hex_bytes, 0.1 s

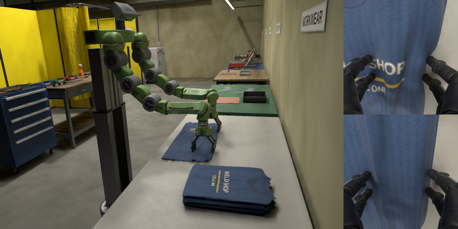R 159 631 1411, 2 100 0, 96 -2 -29, 97, tips 18 -59 147, 18 54 148, -18 54 148, -18 -63 147. L 249 630 1738, -3 100 1, 96 3 -28, 93, tips 18 52 147, 18 -57 147, -18 -56 147, -18 49 148. Base. Camera 1448, -1 28 96, 100 5 0

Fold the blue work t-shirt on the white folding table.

8057FF8018008008003F28008008008007F37F88007F37F880080D7F78008008008008008006488008008008008008008008008008007E77F6800800800
